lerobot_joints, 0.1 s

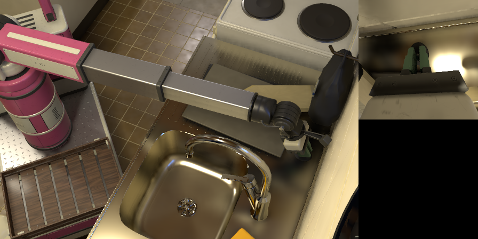R joints -47 94 265 265 0 -67 -1, 717 848 831, 30 34 -89, 74 -67 0, 10. Camera 1270 302 2163, -52 14 -85, 34 94 -6
{"j1.pos": -47.4, "j2.pos": 94.1, "j3.pos": 264.5, "j4.pos": 264.5, "j5.pos": 0.5, "j6.pos": -67.0, "j7.pos": -0.7, "grip.pos": 11}

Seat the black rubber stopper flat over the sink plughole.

{"j1.pos": -47.2, "j2.pos": 94.3, "j3.pos": 262.1, "j4.pos": 262.0, "j5.pos": 0.3, "j6.pos": -67.0, "j7.pos": -0.3, "grip.pos": 8}
